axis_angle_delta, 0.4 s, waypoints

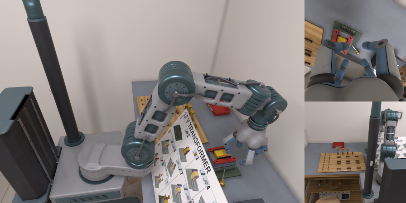R 606 -74 160, 2 9 -100, -32 -94 -9, 58, tips 0 -37 158, 40 0 158, 0 40 158, -44 0 158. Base. Camera 186 -508 764, 13 79 -60, 99 -15 2

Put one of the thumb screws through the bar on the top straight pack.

position: -0.8 -1.9 -0.8; rotation: 0.20 -0.15 0.97 12.2; gripper: 3.5; thumb: 0.0 1.1 0.0; index: -1.3 0.0 0.0; middle: 0.0 -1.3 0.0; ring: 1.6 0.0 0.0
base: 0.0 0.0 0.0
